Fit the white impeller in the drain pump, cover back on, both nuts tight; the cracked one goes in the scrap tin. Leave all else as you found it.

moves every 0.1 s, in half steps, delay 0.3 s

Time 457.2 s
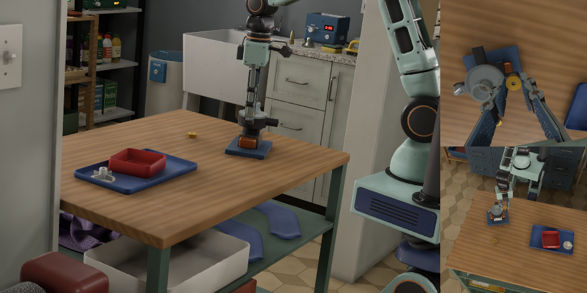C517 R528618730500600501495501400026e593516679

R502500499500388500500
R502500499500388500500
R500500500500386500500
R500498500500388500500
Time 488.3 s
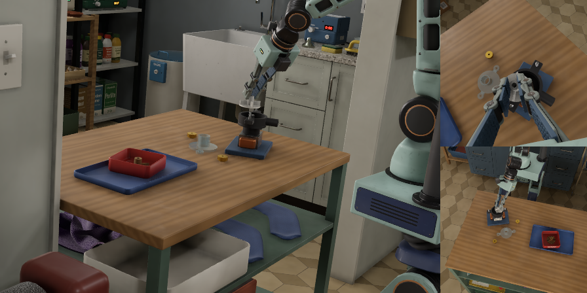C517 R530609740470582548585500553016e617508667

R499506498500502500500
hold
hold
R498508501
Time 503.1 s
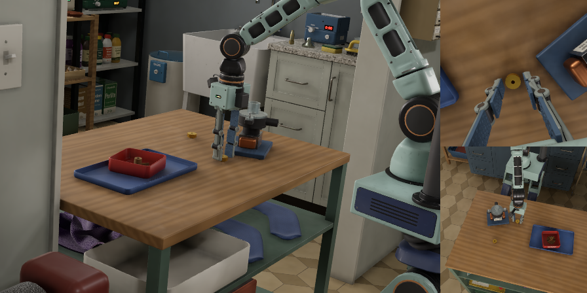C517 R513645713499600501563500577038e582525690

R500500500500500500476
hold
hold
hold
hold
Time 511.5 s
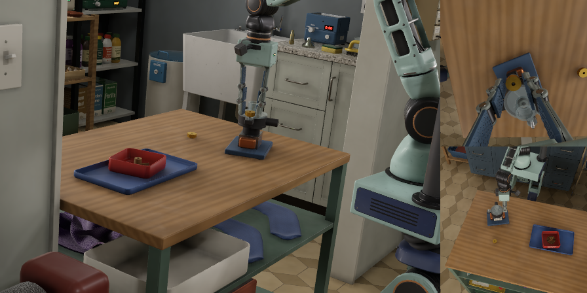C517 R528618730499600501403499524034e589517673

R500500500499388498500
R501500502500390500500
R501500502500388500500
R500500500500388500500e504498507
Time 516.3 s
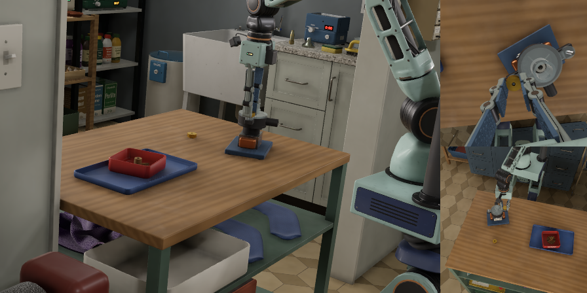C517 R528618730499600501548500588024e582519666

hold
R499500498500454500500
R500502500499408498500
R501500502499388498500
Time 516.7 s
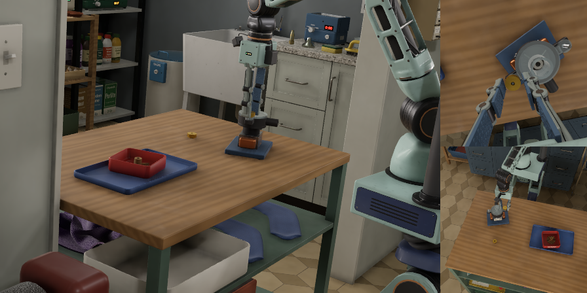C517 R529618730499600501554499584034e582519665

R498500501500386500500
R500498500500390500500e513494513
R500500500502388499500
R497500499500386500500
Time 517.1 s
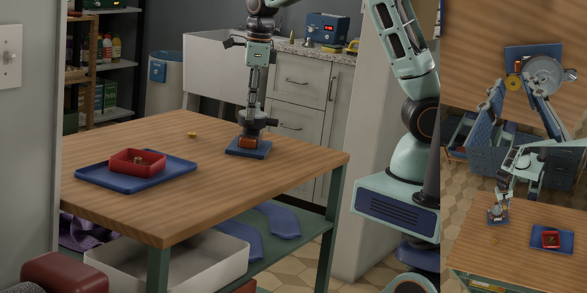C517 R529618730500600501492499600034e584518668

R500500500500386500500
R501500502500388500500
R500500500500388500500
R500500500500388500500
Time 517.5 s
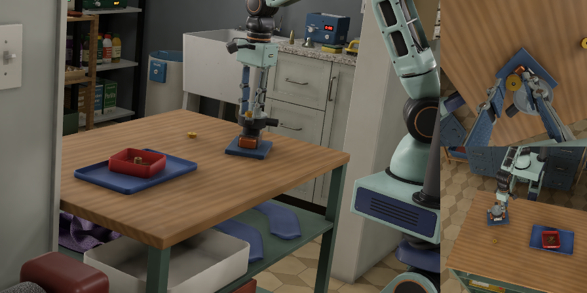C517 R528618730500600501421499561034e587517671

R500500500502388499500
R500500500502388499500
R500500500499388498500
R500500500499388498500
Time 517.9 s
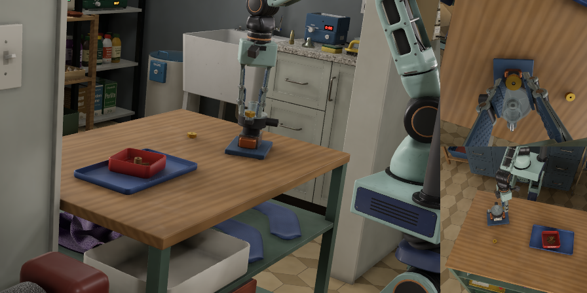C517 R528618730499600501402499482034e590516675

R500500500500388500500
R500500500500388500500
R501500502502390499500
R500500500502388499500
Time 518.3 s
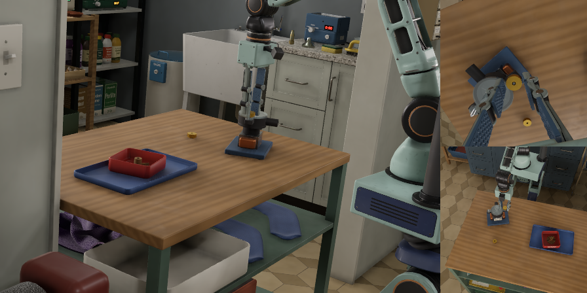C517 R528618730499600501448501415034e592516678

R502500499500388500500e506500504
R500500500499390498500
R499500498499390498500
R500500500500388500500
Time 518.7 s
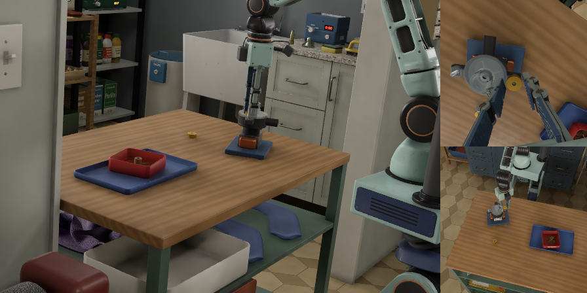C517 R528618730499600502529502404034e595515680

R501500502500388500500
R500500500502388499500
R500500500502394499500
R500500500500428500500
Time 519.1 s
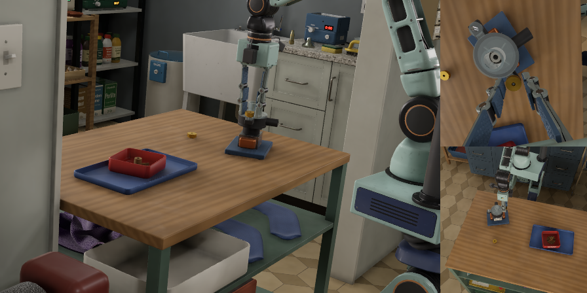C517 R529618730499600501590501456034e596515682

R500500500500466500480
hold
R500500500500506500500
R500500500500538500500
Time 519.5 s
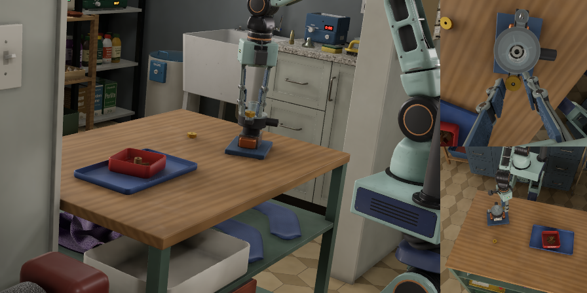C517 R528618730499600501598501519034e597515685

R500500500500574500500
R500500500498598501500
R500500500498608501500
R500500500500610500500
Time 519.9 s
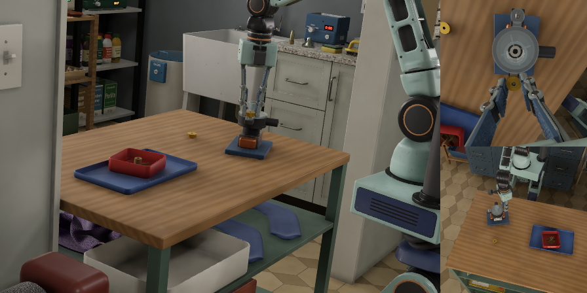C517 R528618730499600502600501502024e597515684

R500500500501612502500
R500500500501614502500
R501500502501612502500
R501500502501612502500
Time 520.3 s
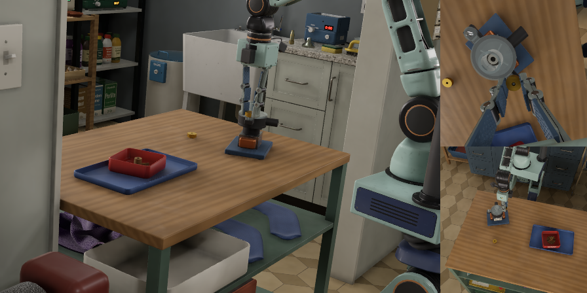C517 R528618730499600501571502430024e595515682

R501500502501612502500
R501500502501612502500e488502483
R501500502501610502500
R501500502500612500500
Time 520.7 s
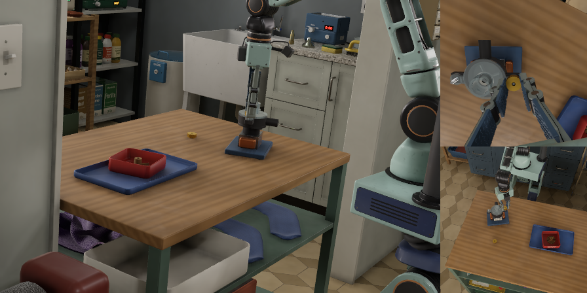C517 R528618730499600502495502400024e594515680

R501500502501614502500
R501500502501612502500
R501500502501612502500
R501500502499612503500
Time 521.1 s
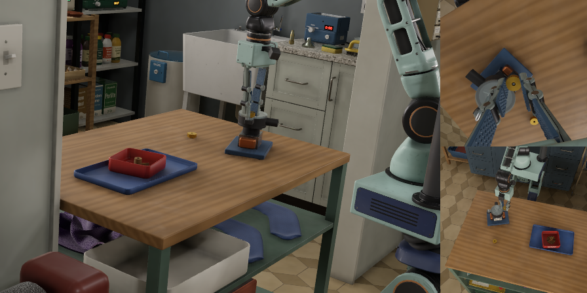C517 R528618730500600502423501437024e591516677

R501500502499614503500
R501500502501612502500
R501500502500612500500
R501500502500614500500e485504480
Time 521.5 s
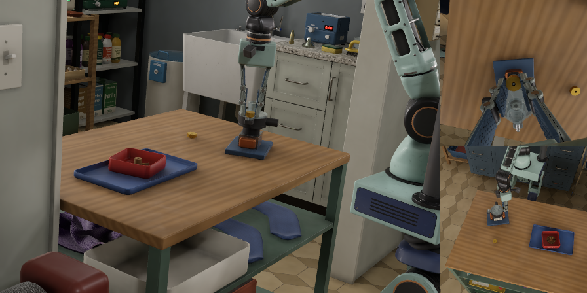C517 R528618730500600501401499515024e589516674

R501500502501612502500
R503500501501612502500
R503500501500614500500
R503500501500612500500
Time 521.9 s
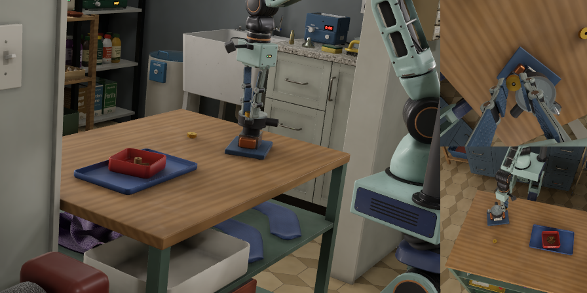C517 R528618730500600501445499583024e586517671

R503500501500606500500
R502500499500580500500
R502500499500548500510
R502500499500522500500
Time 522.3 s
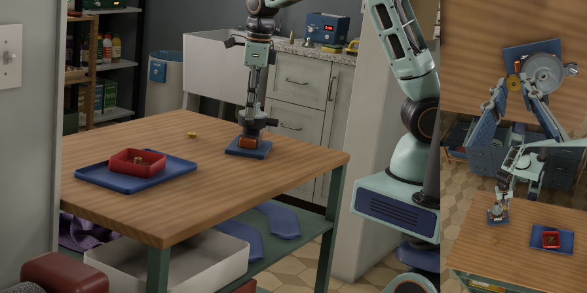C517 R528619730499600501524499597024e584518667

R500500500500508500500
hold
hold
hold
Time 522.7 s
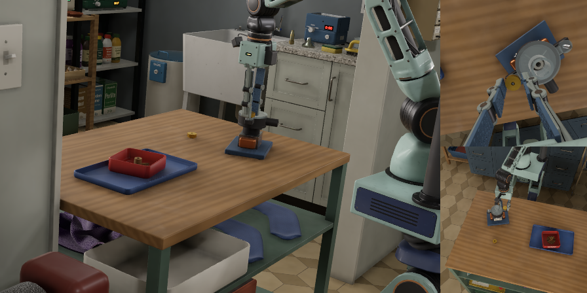C517 R529618730499600501554499584035e582519665

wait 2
R500500500500454500500
R500500500500408500500
R503500501500390500500
R500500500500386500500
